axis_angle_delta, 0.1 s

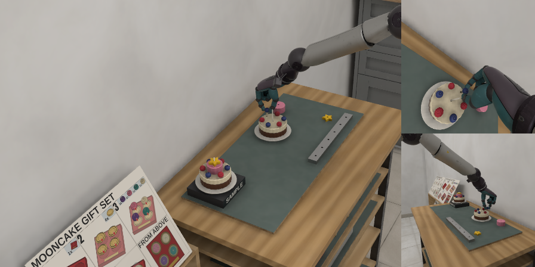R 762 69 88, 0 0 -100, 97 23 0, 5, tips 15 32 124, 16 61 126, 6 44 69, -10 41 61, -22 40 56. Camera -394 1334 1191, 63 -52 -57, -68 -73 -8

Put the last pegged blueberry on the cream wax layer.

position: 0.1 0.0 -0.2; rotation: 0.99 0.11 0.00 0.1; gripper: 0.0; thumb: 0.0 0.4 -0.1; index: 0.1 -0.4 -0.1; middle: 0.0 0.0 0.0; ring: 0.0 0.0 0.0; little: 0.1 0.0 -0.1
